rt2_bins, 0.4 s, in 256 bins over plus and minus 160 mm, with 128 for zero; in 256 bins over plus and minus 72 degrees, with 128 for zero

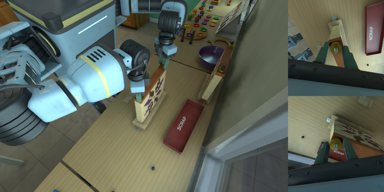R 403 -112 282, -1 2 -100, -58 81 2, 36. L 404 120 281, -1 0 -100, 86 -51 0, 36. Base. Camera 600 -377 733, -31 49 -81, 86 51 -2

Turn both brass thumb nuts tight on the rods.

0 129 127 128 128 127 214 172 128 128 128 129 128 214 172 128 128 128
